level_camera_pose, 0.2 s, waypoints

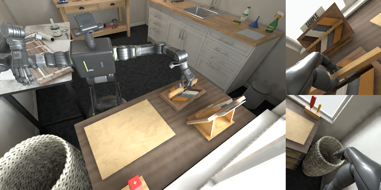R -577 478 571, 0 100 0, 26 0 -97, 96, tips 15 -12 123, 21 106 124, 4 106 125, -13 107 122, -28 104 102. L 326 678 728, 3 100 2, -61 0 80, 10, tips 15 -32 124, 24 -56 126, 6 -57 124, -10 -43 56, -22 -42 51. Base. Camera 794, 2 73 68, 100 -3 0
R356620393500600500526500403096t500500500i500500500m500500500r500500500l500500500 L582670432503600502439500580010t500500500i500500500m500500500r500500500l500500500 B500500500

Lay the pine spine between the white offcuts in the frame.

L587674439503600502439501579000t502483495i498511496m500506497l501501501 B501500500
